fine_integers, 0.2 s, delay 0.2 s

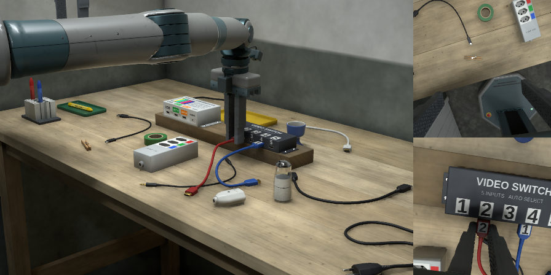R 792 -73 52, -1 0 -100, 15 -99 0, 19. L 490 181 343, 0 0 -100, 0 -100 0, 128. Camera -137 -1403 573, 51 80 -31, 84 -54 -1
79160,-7301,5206,31321,2291,-103,1930,48984,18120,34299,31408,8,-24,12800

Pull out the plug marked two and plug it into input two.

80492,-7180,5223,31316,2285,16,0,49006,18110,34285,31413,10,-19,12800
